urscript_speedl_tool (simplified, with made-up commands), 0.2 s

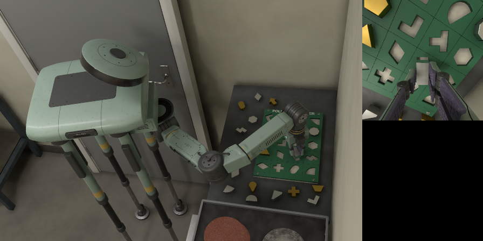R 185 1521 1022, 0 100 0, 96 0 27, 21. Base. Camera 1578, -15 76 63, 98 19 0

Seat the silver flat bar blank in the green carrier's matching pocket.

speedl(in_tool([-0.002, 0.000, 0.046, 0.00, 0.00, 0.00]), a=5)
rq_move(222)
set_base([0.000, 0.000, 0.00])
